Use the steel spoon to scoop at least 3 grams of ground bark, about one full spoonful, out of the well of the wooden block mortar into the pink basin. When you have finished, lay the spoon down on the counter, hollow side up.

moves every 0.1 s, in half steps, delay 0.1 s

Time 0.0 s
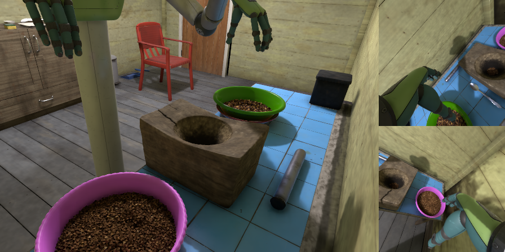C529 R441523378501600500562500422096t515488623i521606624m504606625r487607622l472604602e346508387 L544530434500600500438500578096t515512623i521394624m504394625r487393622l472396602e522527524

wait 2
Li501500500r500511501l500502501
Li502500500m501500500r500542494l502524507
Li502500500m502500500r502563467l506554496
Lr503550448l507560468
Ll505537455
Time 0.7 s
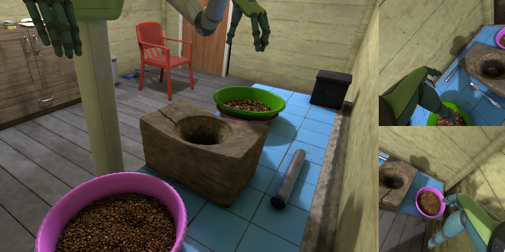C529 R441523378501600500562500422096t515488623i521606624m504606625r487607622l472604602e346508387 L544530434500600500438500578096t515512623i523395624m505394625r489451601l476439605e522527524

Ll501510465
Ll500500486
Lr500499495l500499495
Rm500498500 Ll500499497
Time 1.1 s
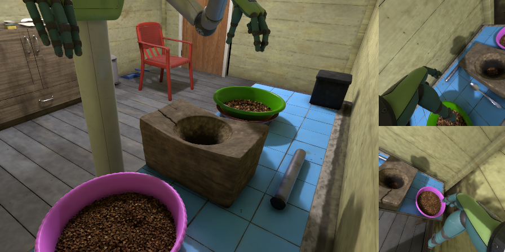C529 R441523378501600500562500422096t515488623i521606624m504606625r487607622l472604602e346508387 L544530434500600500438500578096t515512623i523394624m506394625r490461570l478462562e522527524

Ri498500500m500481499r500489501l500498501 Lr500500498l501500498
Ri496500500m500456485r500458494l502476507 Lr500500499
Ri495500500m502445462r502437467l506446496
Rm502460457r503451448l507440468
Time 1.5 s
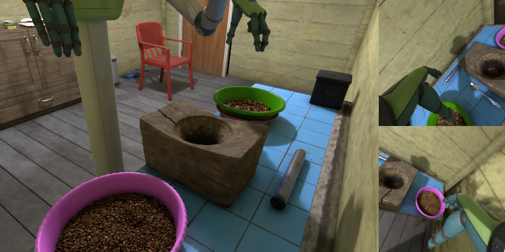C529 R441523378501600500562500422085t515488623i518605624m504571617r487576620l473588608e346508387 L544530434500600500438500578096t515512623i523394624m506394625r490460566l479461560e522527524

Ri498500500m502484470l505463455
Rm501496487l501490465
Rm500499494l500500486
Ri500499500m500500496r500500495l500501494 Li500502501
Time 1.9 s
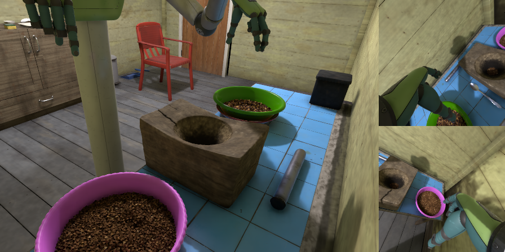C529 R441523378501600500562500422072t515488623i515605624m506544578r490540571l478538564e346508387 L544530434500600500438500578096t515512623i523394624m506394625r490460566l479461560e522527524

R502500501502502501500t500506501i500494501m500500497 L498502499500502500500t500494501i500509501m500506500
R504502502504504500500t500511501i500489501 L496506498498506499500t500489501i500514501m500512500
R508506502512506499500t500512501i500486501 L495514497496512500500t500488501i501512500m500512500
R512508503518510500500t500513500i500486500 L492522494493520501500t500487500i501510500m500512500
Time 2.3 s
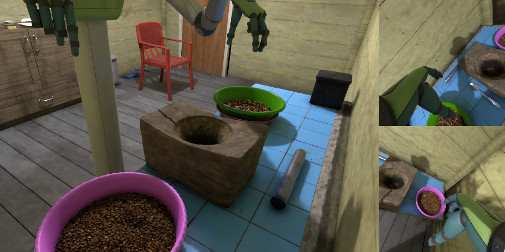C529 R441524378501600502561502421058t515496624i515596625m506543575r490540566l479539560e348509387 L544531433500600499440501580084t515504624i523407626m506403625r490460566l479461560e522527526

R516510503524514500500t500512500i500487500 L488528492491526500500t500488500i500511500m500512500
R520512505529516500500t500513500i500487500 L486532491489530499500t500487500i500511500m500512500
R522512506530518501500t500513500i500488500 L485536491487534499500t500487500i500511500m501512500
R522514506532520502500t500511500i500488500 L486538491487536500500t500489500i500512500m501512500
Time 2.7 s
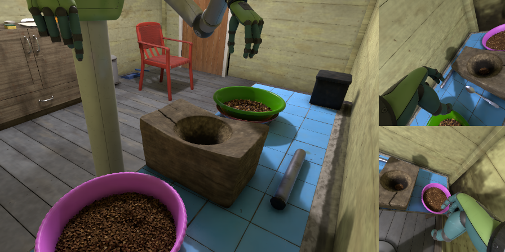C529 R445526380502598522552518416034t515512624i515578625m506543574r490540566l479539560e354511387 L541537431499600493458506591055t515488624i524420626m506418625r490460566l479461560e519530532

R522514506533520500500t500509500i500490500 L486538491488536501500t500490500i500513500m500512500
R522514506531518499500t500509500i500496500 L485536489489534499500t500491500i500506500m500512500
R522514506530518501500t500499500 L484536488487534499500t500491500i500505500m500505500
R522516506530518501500t500506498i500492498m500500499r500500499l500500499 L485536491487534500500t500497500m500504500
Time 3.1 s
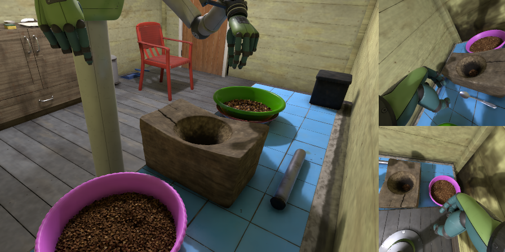C529 R450529382506589545540539417017t515523624i516568625m506543574r490540566l479539560e361515388 L538545429497599485484515598028t515476624i524432626m506433626r490460566l479461560e518532536

R520516505531518499500t500502500i500498500m500501500r500501500l501500500e515504501 L486538491488534501500i500502500m500501500
R519516507531520499500t500504500m500500501e506494496 L487538490489536499500t500494499i499505499m500505499r500500499l500499499
R519516507530520501500t500499501i500502501m500500501e512500499 L485536489489534499500t500498500i500501500m500501500r500499500
R522516506531520499500t501509498i501490498m500500498r500500498l500500499 L485538489487534500500
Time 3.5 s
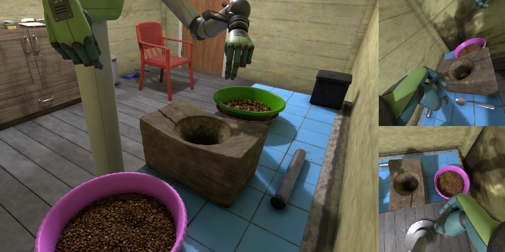C529 R455532384514576563528558424014t515526624i516566625m506544575r490541566l479539560e364515388 L535553426492597477510523597019t515471624i523437625m507436625r490460566l479461559e516534536

R521516508531518499500t500501500i499500500m500500499r500499500l499500500 L485538489487534500500l500500501
R519516507533518500500t500508498i500494498m500500499r500500499l500500499 L487540490489534499500i500499500
R518518509530518501500t499497501i499505501m500500501r500500501l500500501 L489544490492530498500
R521518508530520501500 L489552490492524498500r500501500
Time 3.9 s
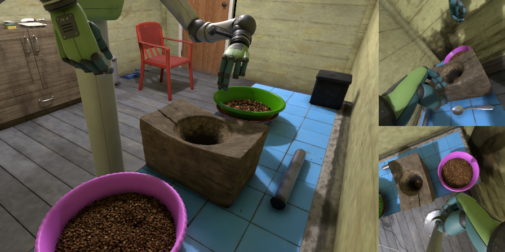C529 R460535386523559577518576437006t515531623i516561624m506544573r490540565l479539559e368519391 L531562424485595472533531589021t515471624i524436626m506436625r490459566l479461560e514535532

R520516509531520499500 L493560492494518499500
R520518509531518499500 L494568495496514500500
R520518509533518500500 L494572493496512500500
R520516509532518502500 L496574494497508501500
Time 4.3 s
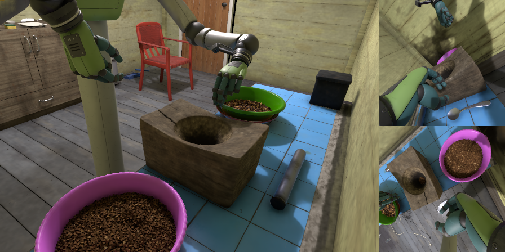C529 R465538389535539585510589455012t515527624i515565625m506544574r490540566l479539560e371524394 L529575422481593470545535582021t515471624i524435626m506436625r490460566l479461560e511538526

R519518511530520501500 L496576494498508499500
R519518511531520499500 L496576494496508498500
R519518511531518499500 L498570495496508498500
R519518511530518501500 L498560495498508499500
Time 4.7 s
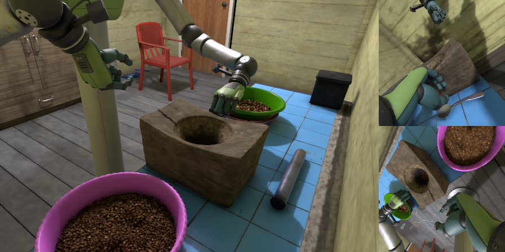C529 R469540391547518586505597477012t515527624i515565625m506544574r490540566l479539560e374529398 L529592421479593469550537578021t515471624i524435626m506436625r490460566l479461560e507540519

R519516511530520501500 L497544496
R519516511533520500500 L496530498500502500500
R521518512533518500500 L500516500500502500500
R521518512531518499500
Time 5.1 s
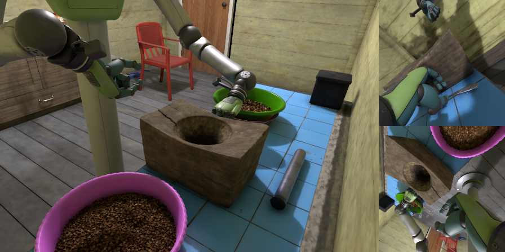C529 R474543393559498581502600501012t515527624i515565625m506544574r490540566l479539560e376534403 L528601420478592469552538576021t515471624i524435626m506436625r490460566l479461560e506539514

R518516513529518500500 L500500500
R515512511524516500500
R512508508518510500500
R508508506513506500500
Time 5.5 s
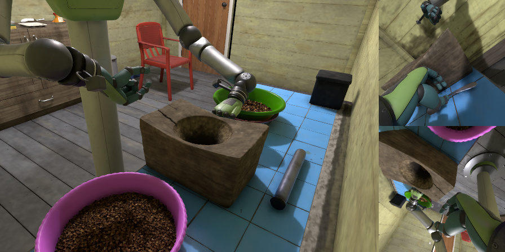C529 R478546395568482571504598521012t515527624i515565625m506544574r490540566l479539560e376538408 L528601420478592469553538576021t515471624i524435626m506436625r490460566l479461560e506539513

R504504502506504501500
hold
hold
hold
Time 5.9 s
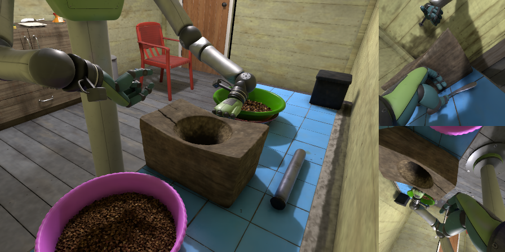C529 R479546396570479568504597525012t515527624i515565625m506544574r490540566l479539560e377539409 L528601420478592469553538576021t515471624i524435626m506436625r490460566l479461560e506539513

L502502501
L504508502
L504510502
L504510502
L504510502499500497500
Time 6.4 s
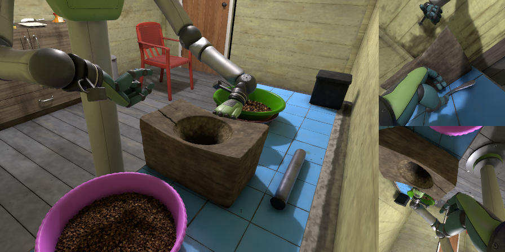C529 R479546395570480568504597525012t515527624i515565625m506544574r490540566l479539560e377539409 L529603421478592469553538576021t515471624i524435626m506436625r490460566l479461560e506539512

L503510504
L503510504500500500500
L502512501
L500512500
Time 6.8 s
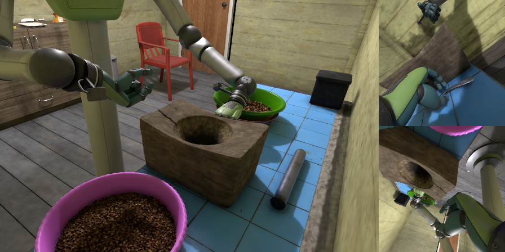C529 R479546395570480568504597525012t515527624i515565625m506544574r490540566l479539560e377539409 L529605421479593469553538576021t515471624i524435626m506436625r490460566l479461560e506539511

L500510500
L500510500
L498500499
hold
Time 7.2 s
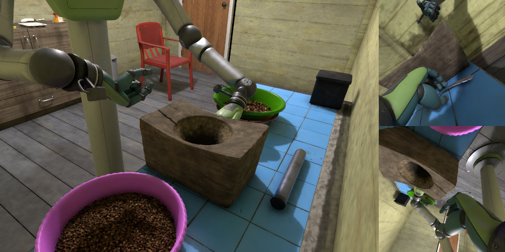C529 R479546395570480568504597525012t515527624i515565625m506544574r490540566l479539560e377539409 L529606421479593469553538576020t515470624i524435626m506436625r490460566l479461560e506539510

hold
L500500500
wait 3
L500502500t500498500i500503500m500503500
Lt500495500i500506500m500505500
Lm500505500
Lt500496500i500506500m500506500
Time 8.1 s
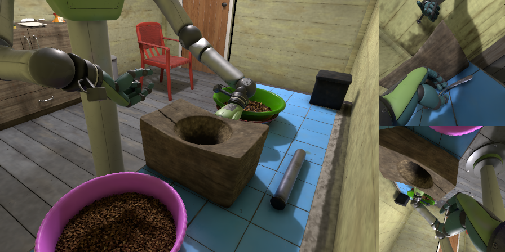C529 R479546395570480568504597525012t515527624i515565625m506544574r490540566l479539560e377539409 L529606421479593469553538576014t515468624i524439626m506439626r490460566l479461560e506539510

Lt500496500i500506500m500506500
Lt500496500i500506500m500506500
Lt499500500i500505500m500506500
Lt500496499i499503499m500502499l500500499
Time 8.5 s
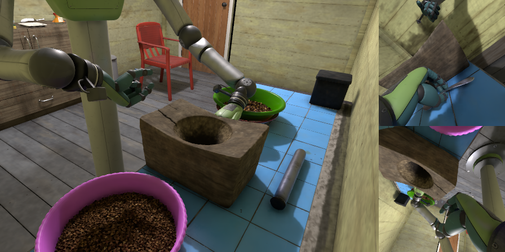C529 R479546395570480568504597525012t515527624i515565625m506544574r490540566l479539560e377539409 L529606421479593469553538576005t515465625i524444626m507445626r490460566l479461560e506539510

Lt501491497i499504497m499503497r500499498l500500498
Lt501486495i498505497m499504496r500500497l500500497
Lr500500497l501500497
Lt501488496i499506498m500505498r500500497
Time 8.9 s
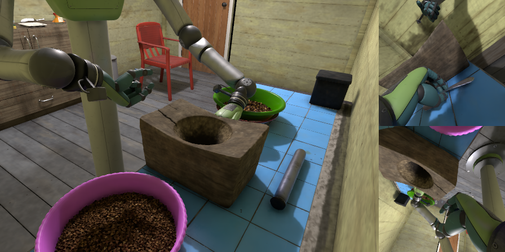C529 R479546395570480568504597525012t515527624i515565625m506544574r490540566l479539560e377539409 L529606421479593469553538576003t515464624i524445625m506445625r490460564l479461557e506539510

Lt501489497i499507498r500500497l501499498
Lr500500497l500500498
hold
Lr500500497l500500498
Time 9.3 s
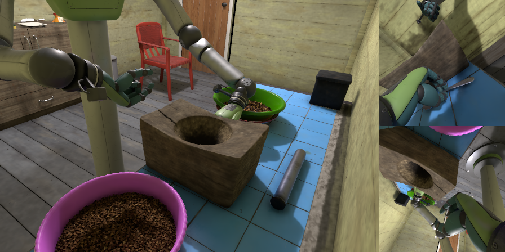C529 R479546395570480568504597525012t515527624i515565625m506544574r490540566l479539560e377539409 L529606421479593469553538576003t515464624i524445626m507445625r491460560l479460555e506539510

L500496500
L500488500
L499476502500498500500t502488496r499499498l500499498
L499462502
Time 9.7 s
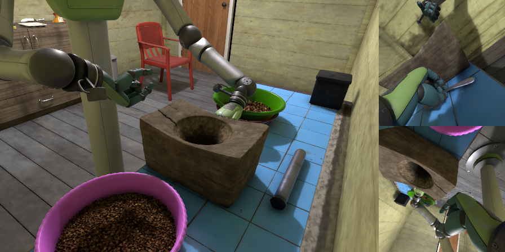C529 R479546395570480568504597525012t515527624i515565625m506544574r490540566l479539560e377539409 L529604421479593469553538576003t515464624i524446626m507445625r491460558l479460553e506539513

L503440504500494500500
L504424506500490500500r500498499l500499499
L503412508500488500500
L501406507502486501500
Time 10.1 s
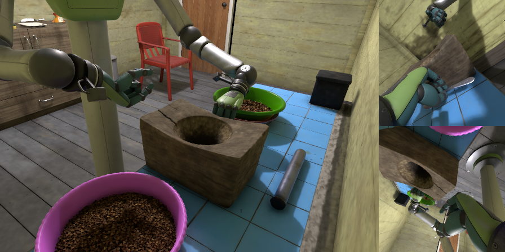C529 R479546395570480568504597525012t515527624i515565625m506544574r490540566l479539560e377539409 L530590422481593468549537579003t515464624i524446626m507445625r490458556l478459551e507541523

L499410506505482498500
L496416505510480498500
L488426501515480496500
L485432499520478494500
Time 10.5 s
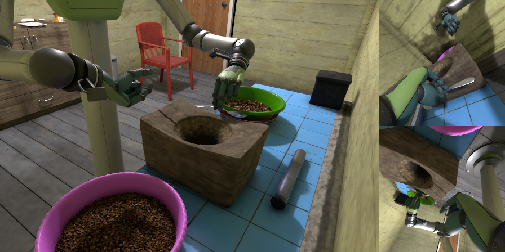C529 R479546395570480568504597525012t515527624i515565625m506544574r490540566l479539560e377539409 L529571423487595471538532587003t515464624i524446626m507445625r490458556l478458551e511538532

L483440499523478493500
L483446499523476493500
L483452499520474496500
L484458501515472496500
